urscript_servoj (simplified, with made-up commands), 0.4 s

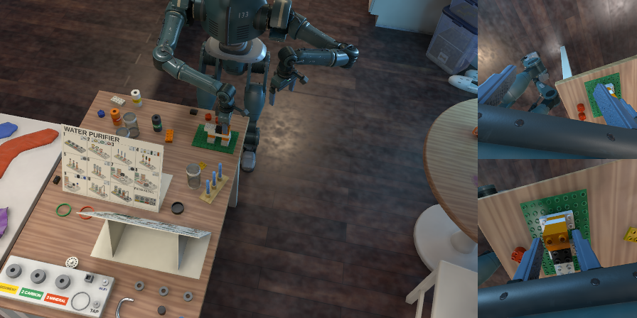R joints 82 2 -95 76 -96 82 -14, 454 66 101, 0 1 -100, 100 -1 0, 42. L joints 72 68 -57 127 95 -107 -66, 347 277 242, 0 0 -100, 83 -56 0, 110. Torso joints 376. Base. Camera 1658 308 1567, -58 -9 -81, -20 98 4
right: servoj([1.4356, 0.0314, -1.6590, 1.3310, -1.6824, 1.4370, -0.2486])
right: rq_move(158)
left: servoj([1.2568, 1.1817, -0.9928, 2.2194, 1.6511, -1.8733, -1.1553])
left: rq_move(0)
set_torso([0.376])
set_base([0.000, 0.000, 0.0000])

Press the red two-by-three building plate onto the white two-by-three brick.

right: servoj([1.5003, 0.0948, -1.6153, 1.4279, -1.6342, 1.5011, -0.1962])
left: servoj([1.2567, 1.1805, -0.9931, 2.2199, 1.6508, -1.8738, -1.1540])
set_base([0.000, 0.000, -0.0002])
